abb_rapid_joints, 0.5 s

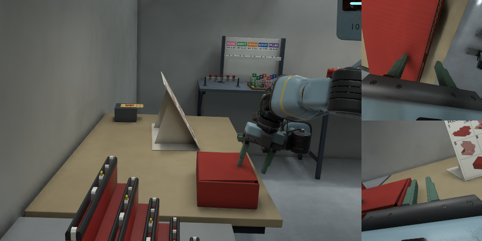R joints 82 49 -86 133 -39 -87 94, 526 -193 112, 100 -6 3, -6 -100 -4, 20. L joints 136 14 -107 99 86 -72 -8, 528 11 85, 27 -2 -96, -96 5 -27, 65. Torso joints 337. Base. Camera 790 1085 484, -4 -97 -24, -100 3 4
T_ROB_R: MoveAbsJ [81.5,48.6,-86.2,132.7,-39.2,-87.4,93.9], vmax, fine, tool0;
T_ROB_R: g_MoveTo 19.8;
T_ROB_L: MoveAbsJ [135.7,14.0,-106.9,98.7,85.8,-72.3,-7.5], vmax, fine, tool0;
T_ROB_L: g_MoveTo 64.8;
Set_torso [336.7];
Set_base [0.0,0.0,0.0];

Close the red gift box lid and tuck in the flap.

T_ROB_R: MoveAbsJ [81.6,48.6,-86.2,132.7,-39.0,-87.4,93.8], vmax, fine, tool0;
T_ROB_L: MoveAbsJ [139.1,16.0,-104.8,96.5,93.0,-75.2,-6.0], vmax, fine, tool0;
T_ROB_L: g_MoveTo 62.6;
